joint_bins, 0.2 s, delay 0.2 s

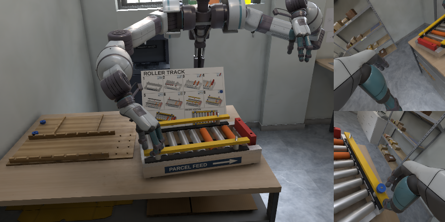R joints 100 35 -89 43 117 -52 -45, 970 -324 985, 1 5 -100, 74 67 4, 35, tips 21 30 153, 34 87 155, 9 83 154. L joints 37 69 5 136 66 -94 40, 525 378 1179, 0 0 -100, -100 0 0, 119, tips 21 14 152, 30 -130 154, 6 -130 154. Torso joints 511. Base. Camera 1812 -270 1512, -91 1 -42, 4 100 -5

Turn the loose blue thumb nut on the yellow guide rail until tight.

128 136 125 148 121 134 142 74 128 128 128 128 129 129 128 128 128 129 128 126 127 128 128 128 255 128 128 128 128 128 128 128 128 128 128 128 128 128
